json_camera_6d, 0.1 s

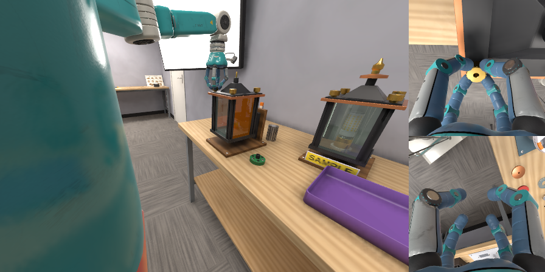R 344 89 -245, 1 92 40, 73 27 -63, 41, tips 0 -27 123, 27 0 123, 0 27 123, -27 0 123. L 49 -212 587, -1 91 41, 96 13 -26, 18, tips 0 14 122, 15 0 122, 0 -17 123, -16 0 122. Base. Head 57 24. Camera 1075, 0 -91 -41
{"right": {"position": [0.344, 0.089, -0.245], "rotation": [0.684, -0.300, 0.665, 0.730, 0.270, -0.628], "gripper": 0.041, "thumb": [0.000, -0.027, 0.123], "index": [0.027, 0.000, 0.123], "middle": [0.000, 0.027, 0.123], "ring": [-0.027, 0.000, 0.123]}, "left": {"position": [0.049, -0.212, 0.587], "rotation": [0.287, -0.395, 0.873, 0.958, 0.127, -0.258], "gripper": 0.018, "thumb": [0.000, 0.014, 0.122], "index": [0.015, 0.000, 0.122], "middle": [0.000, -0.017, 0.123], "ring": [-0.016, 0.000, 0.122]}, "base": [0.000, 0.000, 0.000], "head": [0.998, 0.422]}

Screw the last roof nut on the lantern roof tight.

{"right": {"position": [0.344, 0.089, -0.245], "rotation": [0.684, -0.300, 0.665, 0.730, 0.270, -0.628], "gripper": 0.041, "thumb": [0.000, -0.027, 0.123], "index": [0.027, 0.000, 0.123], "middle": [0.000, 0.028, 0.123], "ring": [-0.027, 0.000, 0.123]}, "left": {"position": [0.048, -0.213, 0.586], "rotation": [0.678, -0.303, 0.670, 0.735, 0.288, -0.614], "gripper": 0.003, "thumb": [0.000, -0.008, 0.108], "index": [-0.015, -0.001, 0.100], "middle": [0.000, 0.016, 0.099], "ring": [0.014, -0.001, 0.101]}, "base": [0.000, 0.000, 0.000], "head": [0.998, 0.422]}
